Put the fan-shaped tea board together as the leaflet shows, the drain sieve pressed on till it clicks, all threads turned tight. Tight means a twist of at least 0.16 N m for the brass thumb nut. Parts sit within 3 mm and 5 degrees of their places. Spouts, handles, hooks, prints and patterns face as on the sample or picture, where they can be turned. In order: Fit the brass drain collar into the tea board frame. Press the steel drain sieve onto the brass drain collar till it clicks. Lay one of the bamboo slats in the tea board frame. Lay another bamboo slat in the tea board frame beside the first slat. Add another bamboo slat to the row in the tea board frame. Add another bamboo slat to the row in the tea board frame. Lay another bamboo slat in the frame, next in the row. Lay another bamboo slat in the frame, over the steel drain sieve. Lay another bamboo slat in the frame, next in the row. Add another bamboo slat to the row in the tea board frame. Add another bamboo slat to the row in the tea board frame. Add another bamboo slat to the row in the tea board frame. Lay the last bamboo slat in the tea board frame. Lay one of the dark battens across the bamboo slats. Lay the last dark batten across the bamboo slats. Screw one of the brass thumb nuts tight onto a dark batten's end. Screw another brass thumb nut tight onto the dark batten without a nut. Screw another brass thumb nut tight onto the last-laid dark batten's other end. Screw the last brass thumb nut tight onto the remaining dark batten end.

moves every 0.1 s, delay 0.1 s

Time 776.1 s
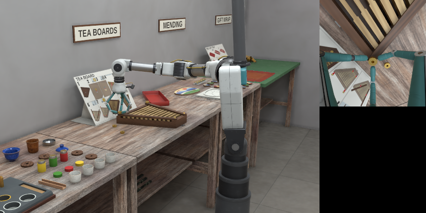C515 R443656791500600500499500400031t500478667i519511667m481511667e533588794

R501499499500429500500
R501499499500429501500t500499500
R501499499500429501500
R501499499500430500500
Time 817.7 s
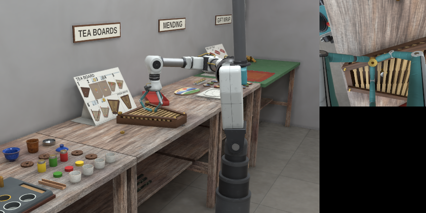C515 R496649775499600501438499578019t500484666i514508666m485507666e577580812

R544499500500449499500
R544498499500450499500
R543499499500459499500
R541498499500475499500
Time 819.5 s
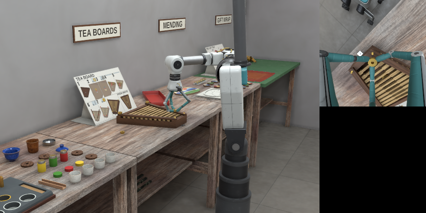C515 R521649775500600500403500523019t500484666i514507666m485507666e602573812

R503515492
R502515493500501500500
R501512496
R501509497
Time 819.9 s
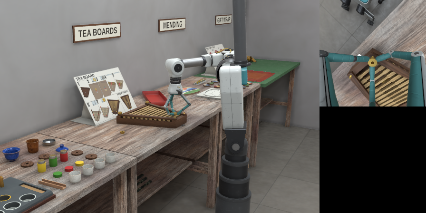C515 R522654773500600500403500523019t500484666i514507666m485507666e601574813

R501505498
hold
Ri494495497m508496496
hold
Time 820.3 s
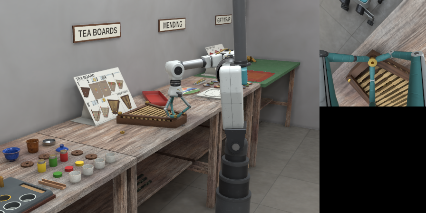C515 R522657773500600500403500523019t500484666i514507666m485507666e601574813

hold
R501499499501506500500
R501499499501516500500
R501499499500534501500
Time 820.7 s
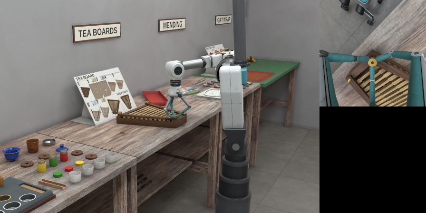C515 R522657773500600500403500525019t500484666i514507666m485507666e601574813

R501499499500551501500
R501499499500563501500
R501499499500568500500
R501499499500569500500
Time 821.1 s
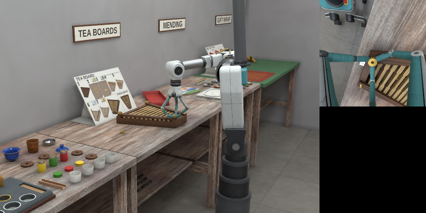C515 R522657773500600500427499568019t500484666i515507666m485507666e601574813

R501498498500570500500
R501498498500570500500
R501498498500570501500
R501498498500570501500
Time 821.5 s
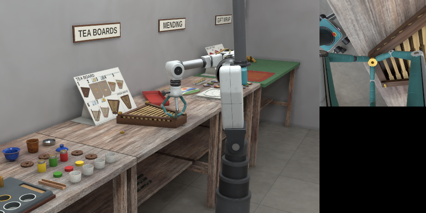C515 R522657773500600500498500600019t500484666i515507666m485507666e601574813

R501498498501570501500
R501498498500570500500i493497496
R501498498500570500500
R501498498500570500500
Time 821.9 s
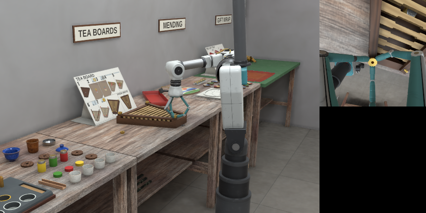C515 R522657773500600500571500570019t500484667i515507666m486507666e601574813

R501498498501570500500
R501498498501570500500
R500497498500571501500
R500497498500571501500t500505497m506495495
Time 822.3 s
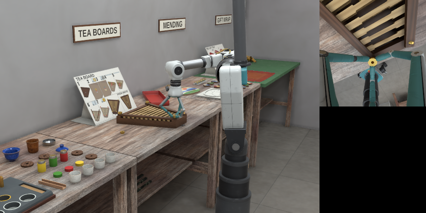C515 R522657773500600501600500497019t500484667i515507666m486507666e601574813

R501497498500570501500
R500498498500570500500
R500498499500570500500
R500497499500570500500
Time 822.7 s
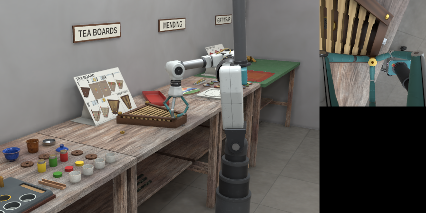C515 R522657773500600500566500425019t500484666i515507666m485507666e601574813

R500497499501570500500
R501497499501570500500
R500497499500570500500
R500497499500570501500
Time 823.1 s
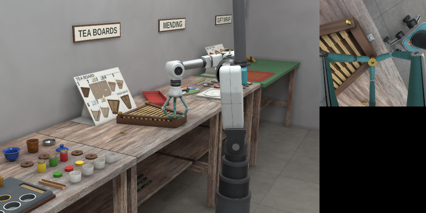C515 R522657773500600501491501400019t500484666i515507666m485507666e601574813

R501497499500567501500
R501497499500548500500
R501497499500526500500
R501497499500510500500
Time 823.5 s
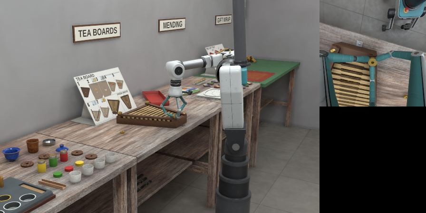C515 R522657773500600501426500433019t500484666i515507666m485507666e601574813

hold
hold
hold
R501498499
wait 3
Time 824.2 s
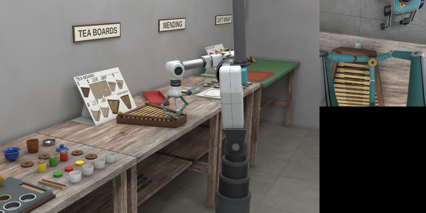C515 R522657773500600501421500439019t500484666i515507666m485507666e601574813

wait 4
R501498499500498500500t500503498i495498497m505496497
R501497499500492500500t500501499i498499499m502499499
R501497499500473500500t500499500i501500500m499500500
R501498499500453500500t500498500i501500500m499501500
R501498499500439500500t500498500i502501500m499501500
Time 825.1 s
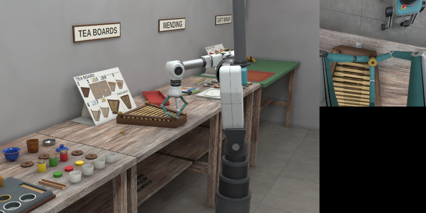C515 R522657773500600501427500431021t500483666i515508666m484507666e601574813

R500499499500432500500t500498500i502501500m498501500
R500499499500430499500t500497500i503502500m497502500
R501499498500430499500
R501499498500430500500t500498500i502501500
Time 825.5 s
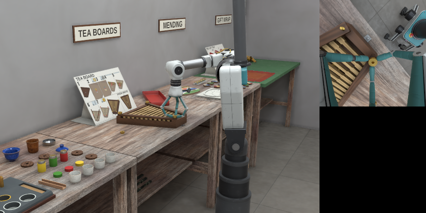C515 R522657774500600500493500400027t500480666i518509667m482509666e601574813

R500499498500429500500t500498501i501501501m500501501
R500499499500429500500i501501501m500502501
R501499499500429500500
R501499499500430500500
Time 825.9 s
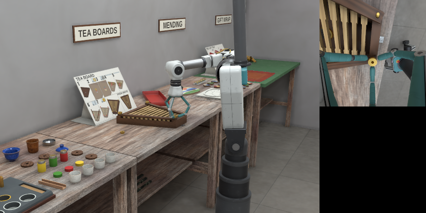C515 R522657773500600500568500426032t500478667i519511667m480510667e601574813

R501499499500430500500
R500499498500429500500
R500499498500429500500
R501499498500429500500i500501500
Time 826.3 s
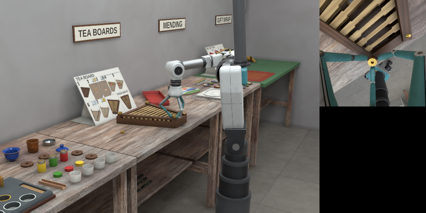C515 R522657773500600500600500499032t500477667i520511667m481511667e601574813

R501499499500430500500
R501499499500430500500
R500499499500429500500
R500499499500429500500
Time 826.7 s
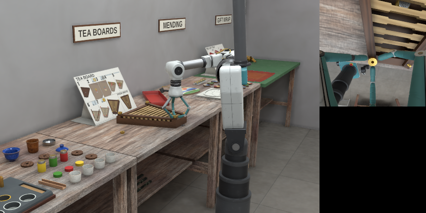C515 R523657773500600500570500572032t500477667i520512667m481511667e601574813

R500499499500429500500
R501499499500430500500
R501499499500430500500
R501499498500429500500
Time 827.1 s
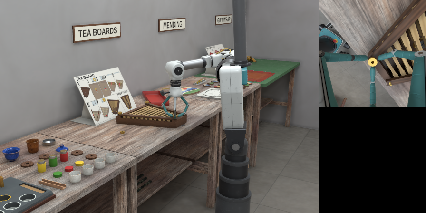C515 R522657773500600500495500600032t500477667i520512667m481511667e601574813

R500499498500429500500
R500499499500429500500
R500499499501430500500
R501499499501430500500
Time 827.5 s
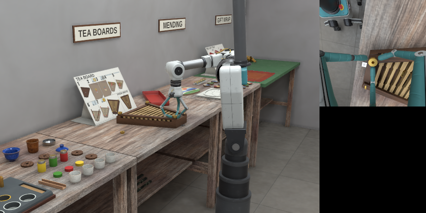C515 R522657773500600500417500556032t500477667i520512667m481511667e601574813

R501499498501433499500
R501499499500452499500
R500499499500474500500
R500498499500490500500
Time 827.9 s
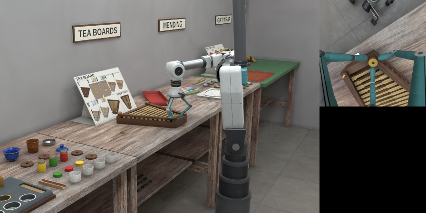C515 R523657773500600501400500496032t500477667i520512667m481511667e601574813

hold
hold
hold
R501499498500504500500t500505500i496497500m504498500
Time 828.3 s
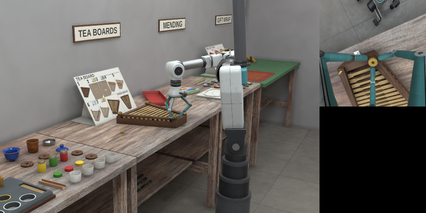C515 R522657773500600501401500487032t500477667i520512667m481511667e601574813

R501499498500510500500
R501499498500529500500t500505500i496497500m504498500
R500499499500548500500t500500501i499500500m500499500
R500499499500562500500t500503498i496498498m503498498
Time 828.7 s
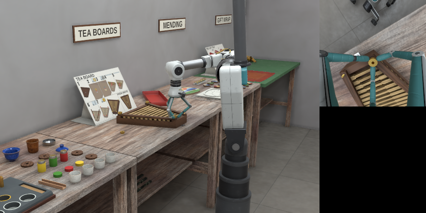C515 R522657773500600501400500506022t500483667i516509668m485509667e601574813

R501499499500567501500t500506496i492496496m507495496
R501499499500569501500t500510494i488494493m511493494
R501498499500570501500i488494493m511494494
R501498499500571500500
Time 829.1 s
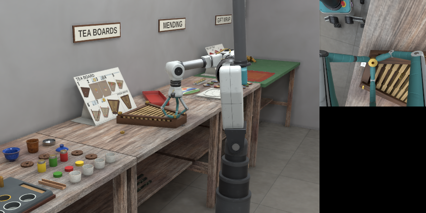C515 R522657773500600501440499580018t500485665i515507666m486508666e601574813

R501498499500571500500
R501498499500570500500t500507496i488495494
R501498499500570501500
R501498499500570501500
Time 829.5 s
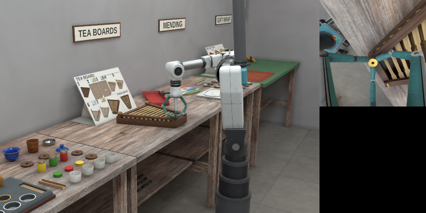C515 R522657773500600500507500600018t500485665i515507666m487508666e601574813

R501498499500571501500
R501498499500571500500
R501498499500571500500
R502498499500570500500
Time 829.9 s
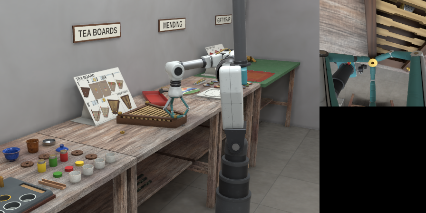C515 R522657773500600500578500563018t500485665i514507666m486508666e601574813

R502498499501570501500
R501498498501570501500
R501498498500570501500
R501498498500571501500
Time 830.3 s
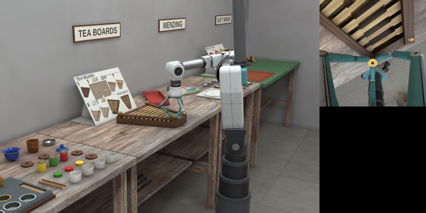C515 R522657773500600501599500487018t500485666i514507666m486508666e601574813

R501498498500571500500
R501498498500571500500
R501498498500570500500
R501498498500570501500
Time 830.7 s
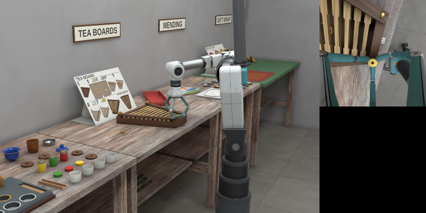C515 R522658773500600500558500419018t500485666i514507666m486508666e601574813

R501498498501570501500
R501498498501570500500t500507497i489497494m510494494
R501498499500570500500
R500498499500571500500
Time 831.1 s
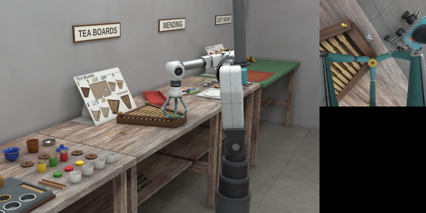C515 R522658773500600501482501402018t500485666i513507666m486507666e601574813

R500498499500567501500
R500499499500548501500
R500498499500526500500
R500498499500510500500t500505498i492496496m509495496
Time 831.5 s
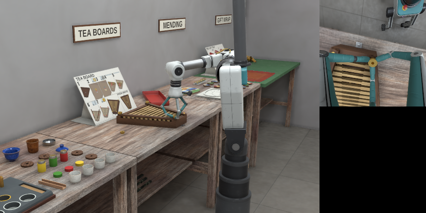C515 R523658773500600501424500435018t500485666i513508666m486508666e601574813

Rt500503499i493497497m507496497
hold
hold
R500499499500498500500t500502499i496499498m504498498
R500499499500492500500t500500499i499500500m501500500
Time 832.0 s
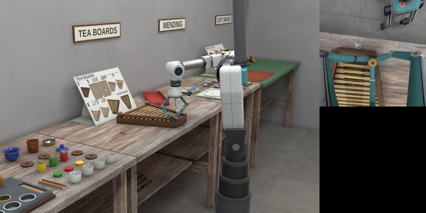C515 R522657773500600501420500439019t500484666i514508667m486508666e601574813

R500499499500473500500t500499500i501500500m499500500
R500499499500453500500t500499500i501501500m499501500
R501499499500438500500t500498500i502501500m498501500
R501499499500432500500t500497500m498502500
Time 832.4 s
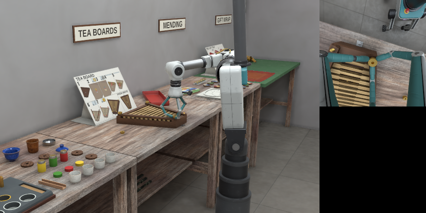C515 R522657773500600500446500416022t500483666i516509667m484508667e601574813

R501499498500430499500t500495500i504502500m497502500
R500499498501430499500t500496501m497502501
R500499498501430500500
R500499499500430500500i501501500
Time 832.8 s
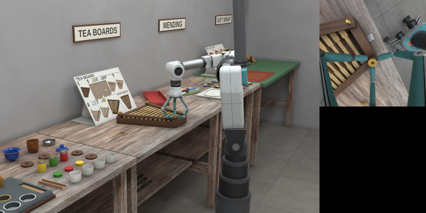C515 R522658773500600500513500401031t500478667i519511667m481510667e601574813

R501498499500429500500
R501498499500429500500m500501500
R501498498500429500500
R501499498500429500500
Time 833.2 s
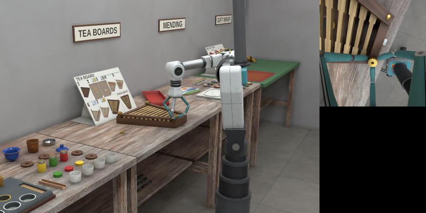C515 R522658773500600500581500441033t500477667i520511667m480511668e601574813

R500499498500429500500
R500499499500430500500
R500499499501430500500
R501499499501430500500
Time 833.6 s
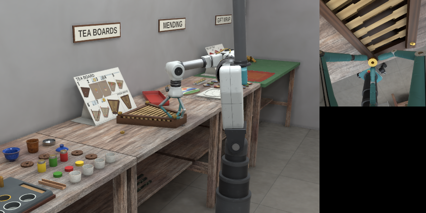C515 R522658773500600500598500519033t500477667i520511667m480512668e601574813

R501499498500429500500
R500498499500429499500
R500498499500429499500
R500498499500430500500
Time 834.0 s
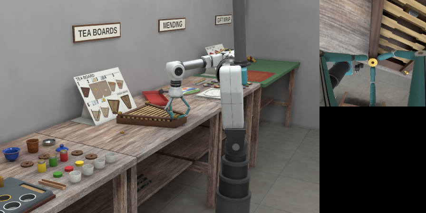C515 R522658773500600500553500585033t500477667i520511667m480512668e601574813

R501499498500430500500
R501499498500429500500
R501499498500429500500
R500499499500429500500
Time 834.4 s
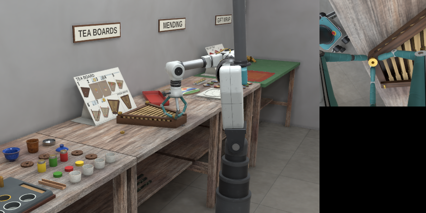C515 R522657773500600500475499597033t500477667i520511667m480512668e601574813

R500499499500430499500
R500499499501430499500
R500499499500429500500
R501498499500433500500
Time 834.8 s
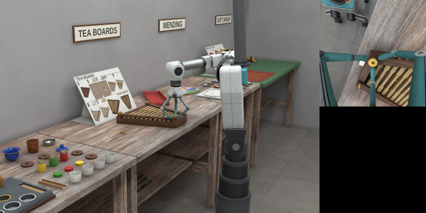C515 R522658773500600501412500548033t500477667i520511667m480512668e601574813

R501498499500452500500
R500498498500474500500
R500499498
hold
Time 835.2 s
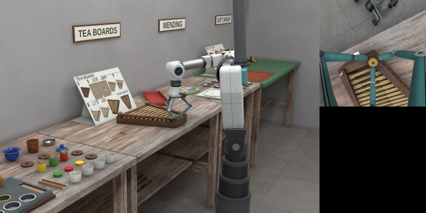C515 R522657773500600500401500489033t500477667i520511667m480512668e601573813

hold
hold
R500499499501503500500t500505500i496498500m504497500
R500499499501510500500
R500498499500528500500t500505500i496498500m504497500
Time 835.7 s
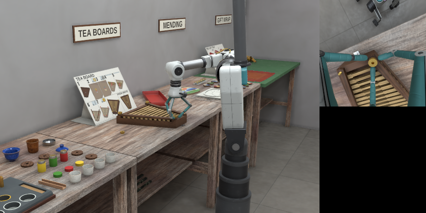C515 R522658773500600500401500488031t500478667i519511667m481511668e601574813

R501498499500548500500t500501500i499500500m501500500
R501499499500562500500t500503498i497498498m504498498
R501499498500568501500t500507496i492495496m508495495
R500499498500570501500t500510494i488493493m512493493
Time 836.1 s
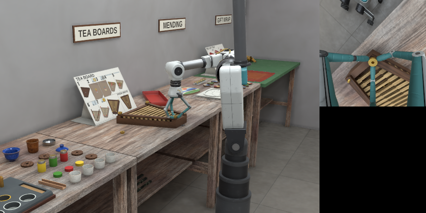C515 R522658773500600501409500541021t500483667i515509667m486508667e601574813

R500498498500570501500i489494494
R500498498500570500500
R500498499500570500500t500508496m510495495
R500498499500570500500
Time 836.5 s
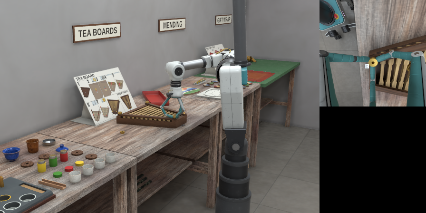C515 R523658773500600500458500591018t500485666i514508666m487507666e601574813

R500498499500571501500
R500498499501571501500
R500498499500571500500
R500498499500570500500
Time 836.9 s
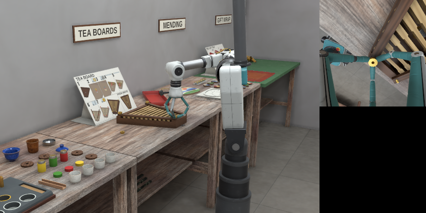C515 R522658773500600501537500593018t500485666i514508666m487507666e601573813

R500498499500570500500
R501498499500570500500
R501498499500570500500
R501498499500571501500
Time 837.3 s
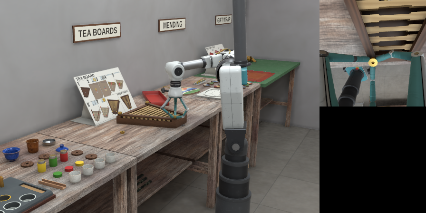C515 R522658773500600501593500537018t500485666i514508666m487507666e601574813

R501498499500571501500
R501498499500571500500
R501498499500570500500
R501498499500570500500
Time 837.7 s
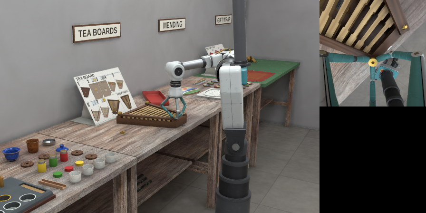C515 R522658773500600501591501458018t500485666i514508666m487507666e601574813

R501498499500570500500
R502498499500570501500
R502497499500570501500
R502497498500571501500
